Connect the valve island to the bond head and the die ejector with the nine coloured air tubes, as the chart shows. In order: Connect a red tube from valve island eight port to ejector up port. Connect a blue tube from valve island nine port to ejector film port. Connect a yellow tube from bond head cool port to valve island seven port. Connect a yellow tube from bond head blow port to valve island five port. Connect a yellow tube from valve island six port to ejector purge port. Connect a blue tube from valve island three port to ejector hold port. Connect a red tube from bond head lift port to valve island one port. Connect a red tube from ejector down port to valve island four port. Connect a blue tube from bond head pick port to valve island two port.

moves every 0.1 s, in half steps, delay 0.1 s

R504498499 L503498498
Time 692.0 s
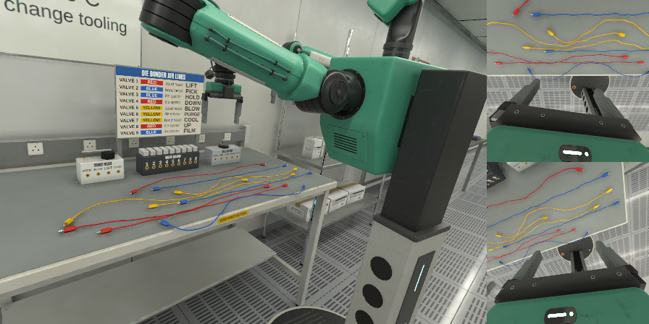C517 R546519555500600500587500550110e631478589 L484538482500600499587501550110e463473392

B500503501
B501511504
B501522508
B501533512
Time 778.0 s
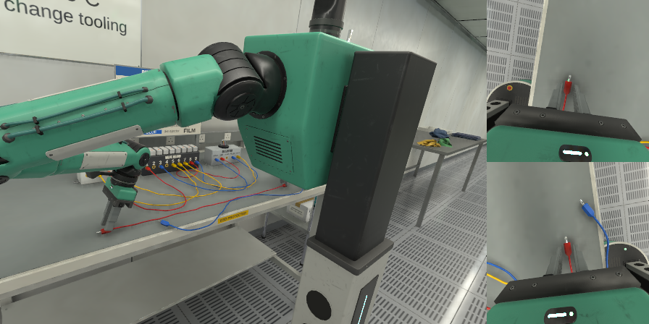C517 R559609544526594522565500424022e625517555 L415609420474594477434500575022e405534345

L501508498
hold
hold
hold
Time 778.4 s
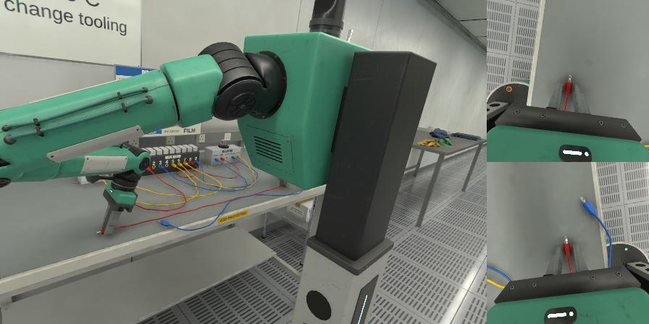C517 R559611544526594522565500424022e624518556 L415612419474594477435500576022e405535345

R501500498500502500478 L501498498502500501478
hold
R501498498500500500500
hold
hold
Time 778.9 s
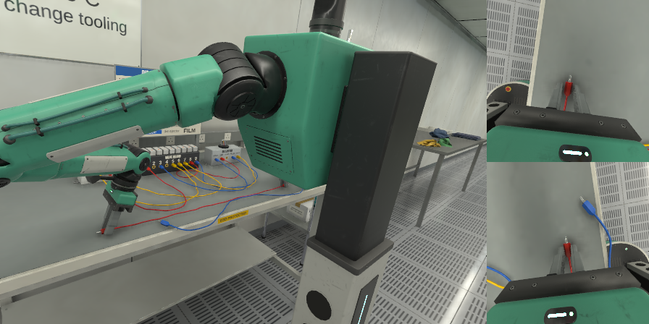C517 R559611544526594522565500424013e624518556 L415612419474594478435499576022e405535345

hold
hold
hold
R500488500500494500500 L502482501500506500500
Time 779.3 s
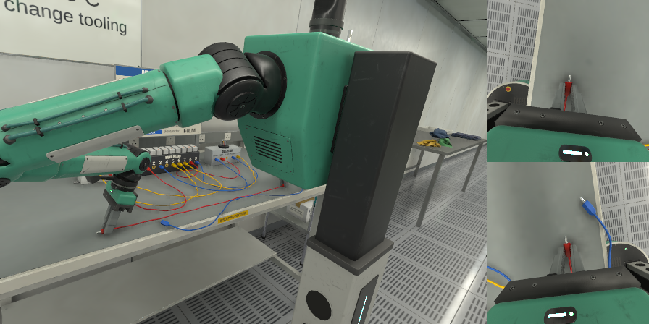C517 R559611544526594522565500424013e624518556 L415612419474594478435500576013e405535345

R499468502500484500500 L499452504500516500500e491474498
R494448510500474500500 L492430528500528500500
R482434527500466500500 L481422565500536500500
R468438549500460500500 L475438600498540499500
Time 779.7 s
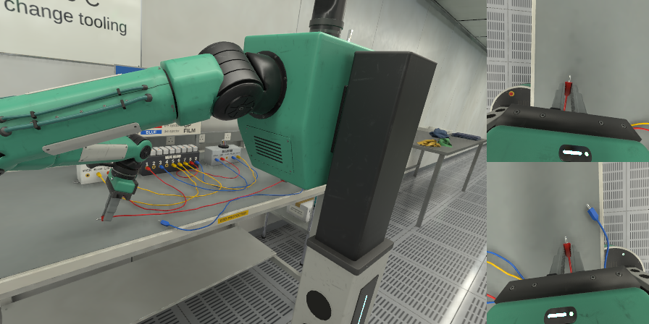C517 R558603546523594525575500434013e627516555 L413601424471594482447500585013e404531345

R456456570500458500500 L467468622500540500500
R447476584500458500500 L468490633500540500500e483530603
R443490585500458500500 L472498634502540501500e487524607
R441496584502458501500e467488514 L482498635502542501500e493520607
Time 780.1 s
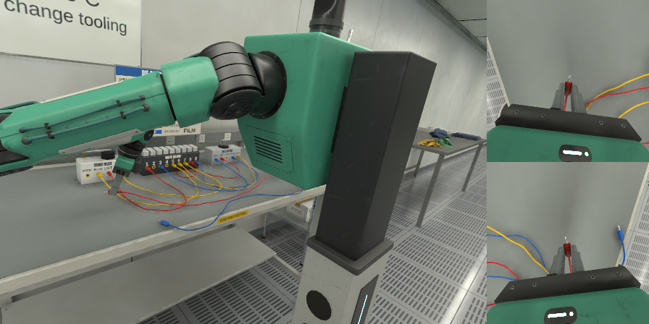C517 R548595562514594531592499460013e627511556 L406595451468594491475501597013e400536363

R440496580502458501500e463490516 L492500635502542501500e499518609
R436498577502458501500e459494515 L502500636502542501500e504514612
R432498576502460501500 L510500635502540501500e510512611
R426498571502458501500 L523500636502540501500e516508611
